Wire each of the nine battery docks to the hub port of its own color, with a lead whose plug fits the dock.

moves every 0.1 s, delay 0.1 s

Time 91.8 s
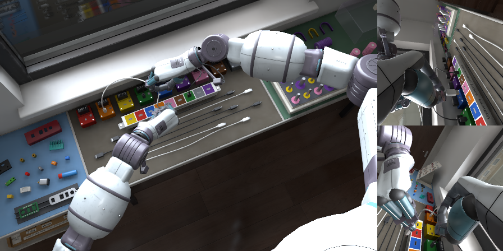C568 R478769394459591490411458481000t524549634i528565636m509556579e626714367 L481785380481566573408514463000t522453654i525432656m509444580e415756233

R490521529500490503500 L493522528
R492517517500492502500 L495523515
R495512508501494501500 L498520506
L499510501
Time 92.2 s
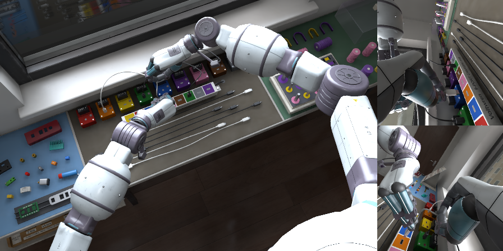C568 R475778407456588482418453468000t524549634i528565636m509556579e609725366 L479795392483566573408515464000t522453654i525432656m509444579e417756242

R500501500 L501503500
hold
hold
hold
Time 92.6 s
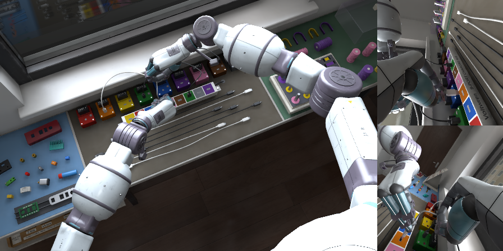C568 R474780407457588482419453465000t524549634i528565636m509556579e606725365 L479797392482565574408515464000t522453654i525432656m509444579e417756243

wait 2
R500500500
hold
R499500500
hold
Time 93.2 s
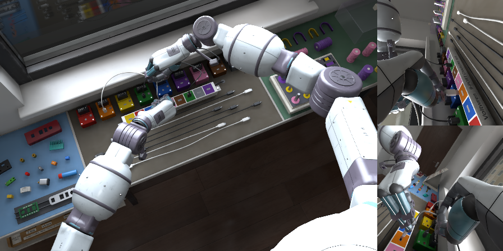C568 R474780407457588482419453465000t524549634i528565636m509556579e606725366 L479797392482566573408515464000t522453654i525432656m509444579e417756242

hold
L500500500500501500500
R500502500 L499501499500503501500
L499502499501503501500
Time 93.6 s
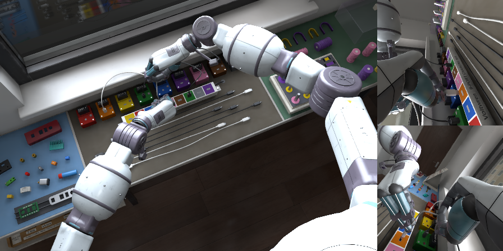C568 R474780407457588482419453465000t524549634i528565636m509556579e606725366 L479798392483566573408515465000t521453654i525432656m509444579e417756243

R500503500 L499503500501503501500
R500502500 L500503500500503501500
R500502500 L499501500500503501500
R500503500 L500503500
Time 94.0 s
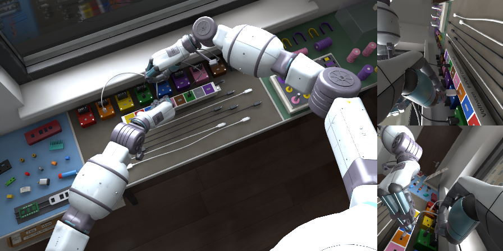C568 R474781407457588482419453465000t524549634i528565636m509556579e606726365 L478799392485565575406514469000t521453654i525432656m509444579e414753244

R500505500 L500505500500501500500
R500506500 L500505500
R500506500 L499506499
R500505500 L499508499
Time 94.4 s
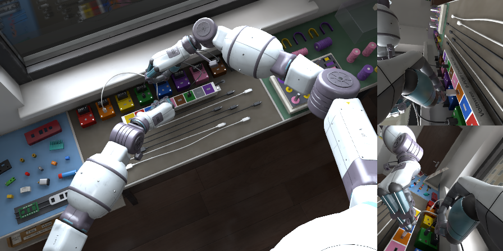C568 R474783407457588482419453465000t524549634i528565636m509556579e605727365 L478800392486564575405513471000t521453654i525432656m509444579e414751244

R500504500 L498509499
L498510499
L498512499
L498514500
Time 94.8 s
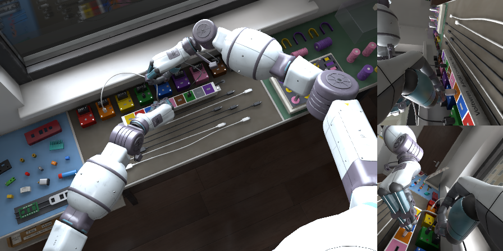C568 R474784407457588482419453465000t524549634i528565636m509556579e605728364 L478802392486564576405514471000t519452653i524431656m509444579e414751244

L497513500
L496513499e503504498
Le503504498
hold
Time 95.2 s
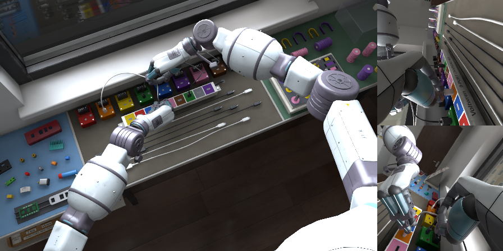C568 R474784407457588482419453465000t524549634i528565636m509556579e605728364 L478804391487564576405514471000t518450652i524430656m509444579e414752244

hold
hold
hold
R498499503
R498499504
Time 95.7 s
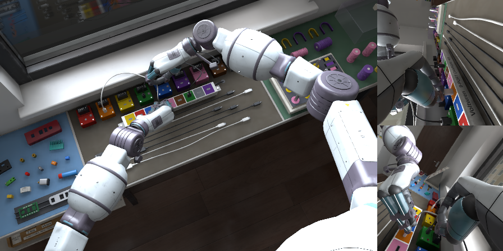C568 R474784407457588482419453465000t524549634i528565636m509556579e604728364 L478804391487563576405515471000t518449652i524429656m509444579e414752243

hold
hold
hold
Rt501511494i502490494 L499505500
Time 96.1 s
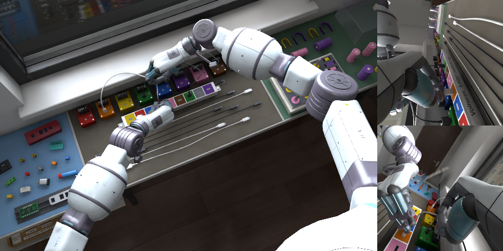C568 R474784407457588482419453465000t524549634i528565636m509556579e604728364 L478804391487563576405515471000t518449652i524429656m509444579e414752243

Rt500501504i499500504m500499504 L500500500t504499500i501507498m500501503
Rt499480516i496523516m500500507 L500499500t504507501i500499499m500502509
Rt500464518i494539518m499499512 L500499500t503511501i499493499m500501509
Rt499466513i495536512m500499510 Lt502511501i499492499m500500508
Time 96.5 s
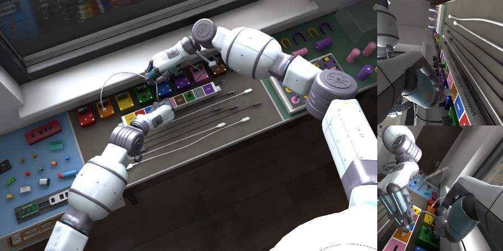C568 R474784408457588482419453465006t524540645i525577648m509555584e604728365 L478803391486564575405514471000t520453653i524428656m509446585e414752243

R500500499t500479504 L500498498t500507500i499493499m500499506
R500499499501500497500t499491501m500500503e500491504 L502492491i500497500m500500503
R500498500503500493500t498496501 L504486483i500499500m500500503
R500495500504500491500t498498500 L505481474500499500500i500501500
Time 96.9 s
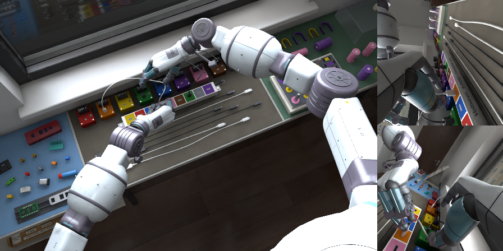C568 R474783408460590483417456465048t523511653i521605655m509554592e604726365 L478801389486565575405513471008t521462653i523421655m509446592e414752242

R500496498504500491500 L507478467500498500500
R500496499504500491500 L509476460499496499500
R500495499504500490500 L510474458499494498500
R499495499504500490500 L507475456500492499500
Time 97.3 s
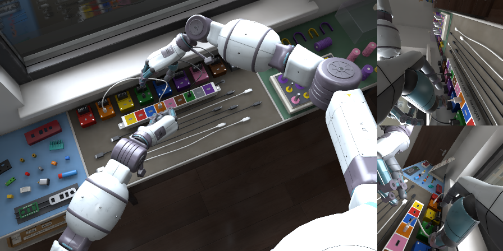C568 R474781408472595489412470463049t521510653i521605655m509554593e604718368 L481790374483565574407514467007t521462653i523422655m509446593e413754230

R499496500504500490500 L500477454500491499500
R500496500504499490500e490478507 L489481455499491499500e503505452
R500495499504499490500e490477506 L478485458500490499500e500498451
R499492499503500491500e491479505 L469491462500489500500e498492451
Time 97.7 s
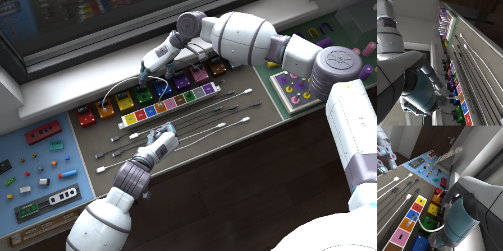C568 R475779408486599495409485461049t521510653i521605655m509554593e601709371 L479780355475566571412516455007t521462653i523422655m509446593e414758211

R500488500502500493500e493480504 L462496465500488500500
R501481501502500496500 L459497467500489500500
R503476501 L459497467500489500500
R503474501 L460497468500489501500
